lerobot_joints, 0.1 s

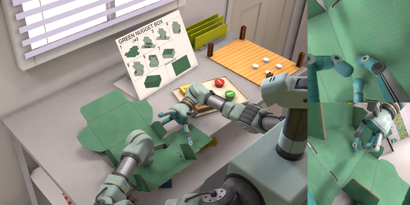R joints 50 19 -29 45 146 -117 11, 564 -89 71, -19 94 -29, 86 30 42, 142, tips 0 -109 127, 95 55 129, -95 54 129. L joints 56 26 -68 100 74 -83 95, 555 25 16, 35 -37 -86, -94 -15 -32, 10, tips 0 0 146, 17 -9 108, -16 -10 108. Torso joints 411. Base. Camera -269 710 1164, 58 -52 -63, -66 -75 0
{"right_j1.pos": 50.4, "right_j2.pos": 18.8, "right_j3.pos": -28.8, "right_j4.pos": 45.3, "right_j5.pos": 145.7, "right_j6.pos": -117.2, "right_j7.pos": 10.6, "right_grip.pos": 100, "right_thumb_x.pos": 0.0, "right_thumb_y.pos": -109.0, "right_thumb_z.pos": 127.0, "right_index_x.pos": 94.9, "right_index_y.pos": 55.0, "right_index_z.pos": 129.0, "right_middle_x.pos": -94.8, "right_middle_y.pos": 54.5, "right_middle_z.pos": 129.2, "left_j1.pos": 55.8, "left_j2.pos": 26.0, "left_j3.pos": -68.4, "left_j4.pos": 99.6, "left_j5.pos": 73.9, "left_j6.pos": -83.1, "left_j7.pos": 95.0, "left_grip.pos": 7, "left_thumb_x.pos": 0.0, "left_thumb_y.pos": -0.3, "left_thumb_z.pos": 146.1, "left_index_x.pos": 16.7, "left_index_y.pos": -9.2, "left_index_z.pos": 107.7, "left_middle_x.pos": -16.3, "left_middle_y.pos": -9.8, "left_middle_z.pos": 108.3, "t1.pos": 410.5, "forward.pos": 0.0, "left.pos": 0.0, "turn_left.pos": 0.0}

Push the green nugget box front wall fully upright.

{"right_j1.pos": 45.7, "right_j2.pos": 21.1, "right_j3.pos": -26.8, "right_j4.pos": 56.6, "right_j5.pos": 144.3, "right_j6.pos": -113.9, "right_j7.pos": 8.9, "right_grip.pos": 100, "right_thumb_x.pos": 0.0, "right_thumb_y.pos": -109.2, "right_thumb_z.pos": 126.8, "right_index_x.pos": 95.4, "right_index_y.pos": 55.4, "right_index_z.pos": 128.4, "right_middle_x.pos": -95.6, "right_middle_y.pos": 55.3, "right_middle_z.pos": 128.2, "left_j1.pos": 55.3, "left_j2.pos": 25.8, "left_j3.pos": -68.8, "left_j4.pos": 99.0, "left_j5.pos": 74.1, "left_j6.pos": -82.9, "left_j7.pos": 94.6, "left_grip.pos": 16, "left_thumb_x.pos": 0.0, "left_thumb_y.pos": 19.9, "left_thumb_z.pos": 154.2, "left_index_x.pos": 16.7, "left_index_y.pos": -9.2, "left_index_z.pos": 107.6, "left_middle_x.pos": -16.3, "left_middle_y.pos": -9.9, "left_middle_z.pos": 108.2, "t1.pos": 410.3, "forward.pos": 0.0, "left.pos": 0.0, "turn_left.pos": 0.0}
